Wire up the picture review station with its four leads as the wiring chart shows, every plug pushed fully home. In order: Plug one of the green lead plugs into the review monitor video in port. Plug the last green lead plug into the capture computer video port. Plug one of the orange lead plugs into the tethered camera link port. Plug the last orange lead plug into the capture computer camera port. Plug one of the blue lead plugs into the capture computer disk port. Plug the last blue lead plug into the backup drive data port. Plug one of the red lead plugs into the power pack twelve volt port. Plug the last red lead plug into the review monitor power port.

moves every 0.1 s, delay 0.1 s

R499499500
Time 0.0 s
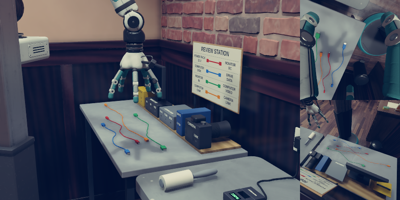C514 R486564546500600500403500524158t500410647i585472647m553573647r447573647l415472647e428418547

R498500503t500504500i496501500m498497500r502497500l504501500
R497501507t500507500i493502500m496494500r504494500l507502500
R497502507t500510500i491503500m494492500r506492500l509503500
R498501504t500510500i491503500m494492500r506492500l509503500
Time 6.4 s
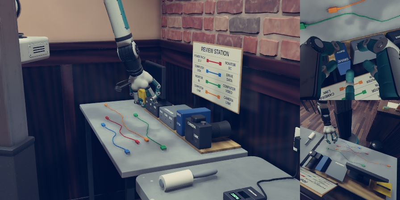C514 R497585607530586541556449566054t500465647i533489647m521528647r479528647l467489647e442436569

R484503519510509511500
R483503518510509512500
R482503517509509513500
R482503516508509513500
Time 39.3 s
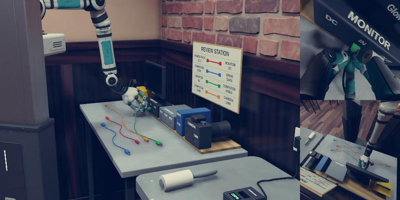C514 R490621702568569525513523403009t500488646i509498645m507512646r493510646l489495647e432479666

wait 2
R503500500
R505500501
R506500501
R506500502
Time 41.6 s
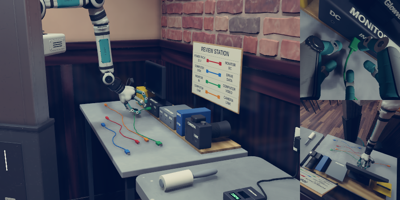C514 R485618700568569525513523403057t500463646i535489646m522530646r479529646l466489647e430474667

hold
hold
hold
R498488496500501500500t500501500i499500500m499499500r500499500l501500500
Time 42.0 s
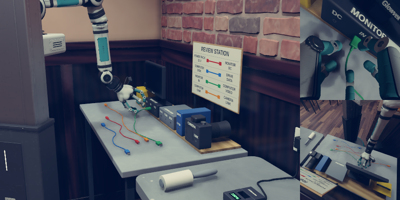C514 R484617700568569525513523403057t500463646i535489646m522530646r479529646l466489647e429474668

R496479490500503500500t500503499i496501499m498497499r502497499l504501499
R499482480500508501500t500508497i489504496m493491496r507490496l512504496
R504492470500514501500t500501500i498501500m499499500r501499500l502501500
R508496465500517501500t500498501i503499501m502502501r498503501l496499501
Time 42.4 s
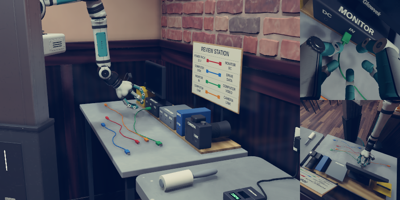C514 R484611692569570517501523403045t500468645i528491644m517524644r483523644l473491645e429467666

R508497463500518501500t500496502i506498502m503504502
R508497462500518501500r498503501
R508498462500518501500m501501501
R508497463500518500500
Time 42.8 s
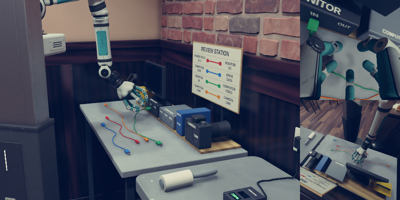C514 R488610675570571499475523406054t500465647i533489646m520528646r479528646l466489646e433465662

R509497463500518500500
R509497463500518501500
R509498462500518501500
R508499462500517501500
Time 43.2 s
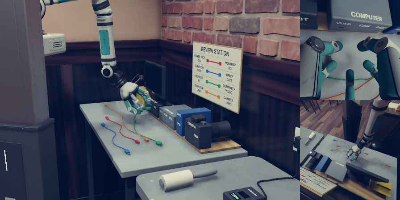C514 R492609658566572480450523416055t500465647i533489646m521529647r479528646l466489646e437464658

R508500463500517501500
R509502463500518501500
R509503463500518501500
R508504463500518501500
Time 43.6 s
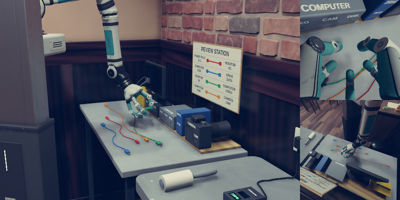C514 R496610642558573464430522433055t500465647i534489646m521529647r479528646l466489646e444464651

R509504463500518501500
R509504462500517501500
R509504462501517500500
R509504463500518500500
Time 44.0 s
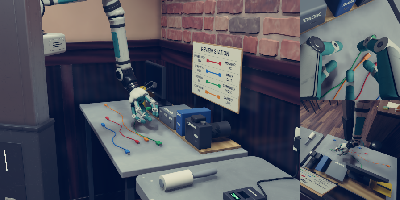C514 R499612627547574452416521451055t500465647i534489646m521529647r479528646l466489646e449466645

R509503464500518501500
R508503466500516501500
R506503470500513501500
R504502477500510501500
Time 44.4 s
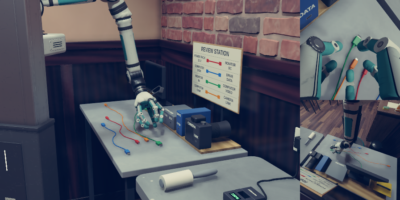C514 R503614610531575442405520476055t500465647i534489646m521529647r479528646l466489646e456470634

R503500485500507500500
R501500492
R500499497500501500500
hold
